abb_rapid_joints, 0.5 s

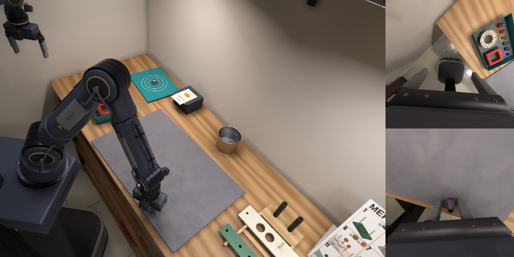R joints 74 21 -29 116 30 28 -105, 10 -542 884, 0 0 -100, -34 -94 0, 38. L joints -28 31 0 78 -18 81 33, 472 57 1154, 0 0 -100, 0 -100 0, 110. Torso joints 574. Base. Camera -399 -638 1791, 68 -1 -73, 11 -99 12
T_ROB_R: MoveAbsJ [74.4,20.6,-29.3,116.5,29.8,28.3,-104.7], vmax, fine, tool0;
T_ROB_R: g_MoveTo 38.4;
T_ROB_L: MoveAbsJ [-28.4,30.7,-0.2,78.5,-17.7,81.1,32.6], vmax, fine, tool0;
T_ROB_L: g_MoveTo 110.0;
Set_torso [573.6];
Set_base [0.0,0.0,0.0];

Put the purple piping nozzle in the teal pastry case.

T_ROB_R: MoveAbsJ [74.3,20.6,-29.4,116.3,29.6,28.5,-104.5], vmax, fine, tool0;
T_ROB_R: g_MoveTo 22.5;
Set_base [0.2,0.1,0.0];
